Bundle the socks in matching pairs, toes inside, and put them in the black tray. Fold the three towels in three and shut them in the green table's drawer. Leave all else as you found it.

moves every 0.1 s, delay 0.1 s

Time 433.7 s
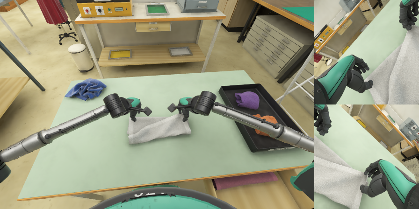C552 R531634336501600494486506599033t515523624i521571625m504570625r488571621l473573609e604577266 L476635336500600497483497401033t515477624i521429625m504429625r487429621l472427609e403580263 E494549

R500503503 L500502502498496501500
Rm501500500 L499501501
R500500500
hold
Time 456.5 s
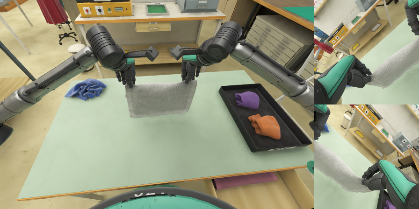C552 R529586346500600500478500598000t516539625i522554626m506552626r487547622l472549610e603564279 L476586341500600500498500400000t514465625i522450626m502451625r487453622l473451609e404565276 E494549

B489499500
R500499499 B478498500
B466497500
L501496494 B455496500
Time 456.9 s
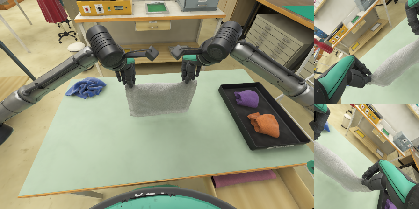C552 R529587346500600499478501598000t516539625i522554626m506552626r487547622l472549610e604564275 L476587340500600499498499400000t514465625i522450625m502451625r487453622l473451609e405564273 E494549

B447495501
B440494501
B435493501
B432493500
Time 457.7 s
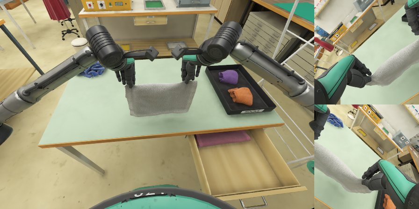C552 R529586346500600500478500598000t516539625i522554626m506552626r487547622l472549610e604564276 L476586341500600500498500400000t514465625i522450625m502451625r487453622l473451609e405565274 E494549

B448495501
B457496500
B467497500
B479498500
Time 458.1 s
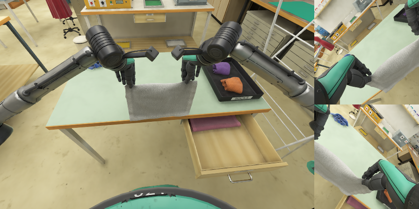C552 R528586346500600500478500598000t516539625i522554626m506552626r487547622l472549610e603564279 L476586341500600500498500400000t514465625i522450626m502451625r487453622l473451609e404565276 E494549

B490499500
B497496500
B500490500
B501481500
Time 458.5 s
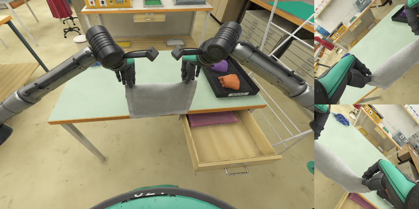C552 R529586346500600500478500598000t516539625i522554626m506552626r487547622l472549610e605564279 L476586341500600500499500400000t514464625i522450626m502451625r487453622l473451609e406565277 E494549

B501473500
B500466500
B500460500
B500454500
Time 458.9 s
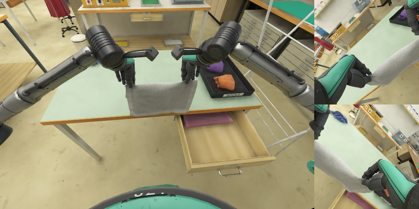C552 R529586346500600500478500598000t516539625i522554626m506552626r487547622l472549610e606564280 L476586341500600500498500400000t514464625i522450626m502451625r487453622l473451609e406565277 E494549

B500448500
B500444500
B500442501
B500440500
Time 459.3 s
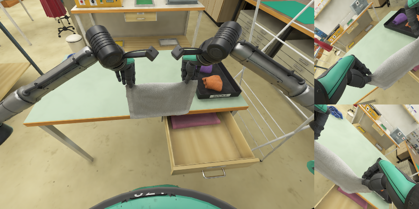C552 R529586346500600500478500598000t516539625i522554626m506552626r487547622l472549610e607564280 L476586341500600500498500400000t514464625i522450626m502451625r487453622l473451609e407565277 E494549

B500439500
B500440500
B500443500
B500446500
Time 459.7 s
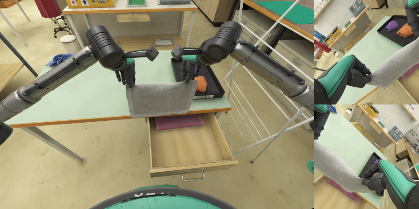C552 R528586346500600500478500598000t516539625i522554626m506552626r487547622l472549610e606564279 L476586341500600500498500400000t514464625i522450626m502451625r487453622l473451609e407565277 E494549

B500450500
B500455500
B500461500
B500468500
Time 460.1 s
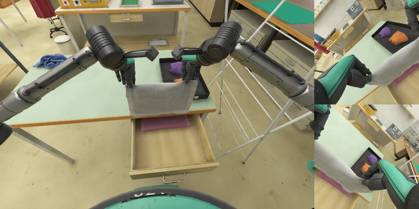C552 R528586346500600500478500598000t516539625i522554626m506552626r487547622l472549610e605564279 L476586341500600500498500400000t514464625i522450626m502451625r487453622l473451609e405565277 E494549

B500476500
B500485500
B500493500
hold
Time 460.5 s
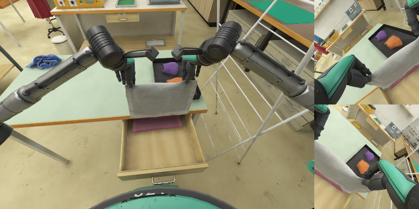C552 R528587346500600500478500598000t516539625i522554626m506552626r487547622l472549610e603564279 L476586341500600500498500400000t514464625i522450626m502451625r487453622l473451609e403565276 E494549

hold
hold
hold
hold
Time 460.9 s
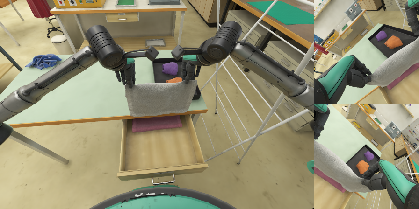C552 R529586346500600500478500598000t516539625i522554626m506552626r487547622l472549610e604564279 L476586341500600500498500400000t514464625i522450626m502451625r487453622l473451609e404565276 E494549

hold
hold
hold
hold
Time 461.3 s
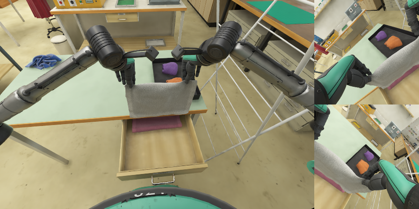C552 R529586346500600500478500598000t516539625i522554626m506552626r487547622l472549610e603564279 L476586341500600500498500400000t514464625i522450626m502451625r487453622l473451609e404565276 E494549

hold
hold
E500510
E500527
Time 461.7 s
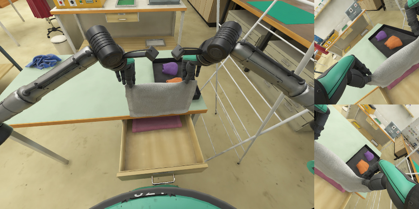C552 R528586346500600500478500598000t516539625i522554626m506552626r487547622l472549610e603564279 L476586341500600500498500400000t514464625i522450626m502451625r487453622l473451609e404565276 E494549

E500538
E500533
hold
hold
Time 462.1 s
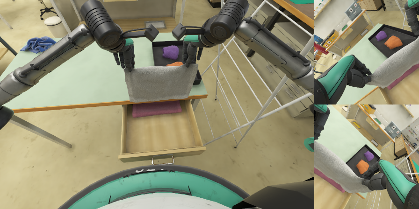C559 R528584348500600500478500598000t516539625i522554626m506552626r487547622l472549610e603561281 L476584343500600500499500400000t514464625i522450626m502451625r487453622l473451609e404562278 E494556

hold
hold
hold
hold
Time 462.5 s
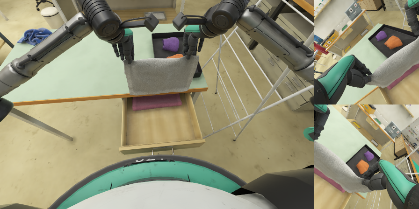C560 R528583348500600500478500598000t516539625i522554626m506552626r487547622l472549610e603561281 L476583343500600500499500400000t514464625i522450626m502451625r487453622l473451609e404562278 E494557

hold
R499508499 L499508499
R498516499 L498517499
R498524498 L497525499
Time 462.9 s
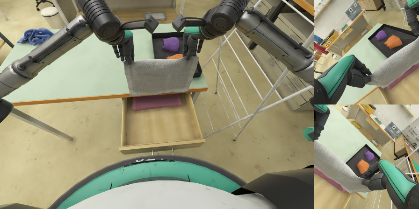C560 R528586348500600500478500598000t516539625i522554626m506552626r487547622l472549610e603561281 L476586343500600500499500400000t514464625i522450626m502451625r487453622l473451609e404562278 E494557

R498528498 L497529499
R498534498 L497535499
R498538498 L498539498500501500500
R499539499 L499540498
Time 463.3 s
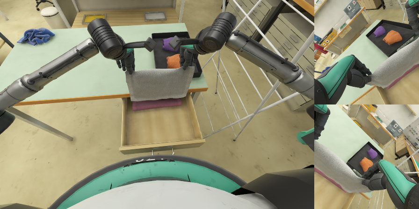C560 R527600347500600500478500598000t516539625i522554626m506552626r487547622l472549610e603566277 L474601342500600500498500400000t514464625i522450626m502451625r487453622l473451609e402568273 E494557

R500539499 L499539499
R500536499 L500537499e500509492
R500532498 L500533499e500507494
R500526499 L500527499
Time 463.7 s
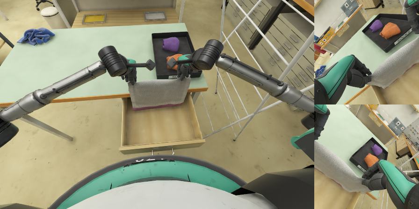C560 R527615347500600500478500598000t516539625i522554626m506552626r487547622l472549610e603571274 L474616342500600500498500400000t514464625i522450626m502451625r487453622l473451609e402572269 E494557

R500522499 L500522499
R500516499 L500517498
R500514497 L500514497
R501514494 L500514495
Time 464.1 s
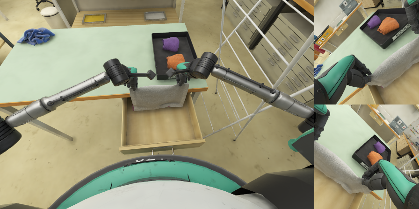C560 R527623346500600500478500598000t516539625i522554626m506552626r487547622l472549610e602573272 L474624341500600500498500400000t514464625i522450626m502451625r487453622l473451609e403575267 E494557

R501515491 L501515490
R502512484 L502512483
R502507478e510496490 L503507478
R503505474 L503505475
